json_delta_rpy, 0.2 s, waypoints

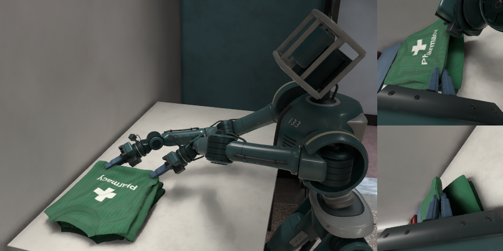R 765 -183 880, 86 29 -42, -20 -58 -79, 7. L 577 -119 884, 81 13 -57, -28 -77 -57, 8. Base. Camera 388 1134 1658, 4 -91 -41, -100 -4 -1

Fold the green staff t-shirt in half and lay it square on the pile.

{"right": {"position": {"x": -3.1, "y": -6.9, "z": -5.0}, "rotation": {"roll": -0.7, "pitch": 0.3, "yaw": 0.3}, "grip": 0.05}, "left": {"position": {"x": -2.4, "y": -6.3, "z": -5.0}, "rotation": {"roll": 0.4, "pitch": 0.0, "yaw": 0.0}, "grip": 0.07}, "base": {"forward": 0.0, "left": 0.1, "turn_left": 0.0}}
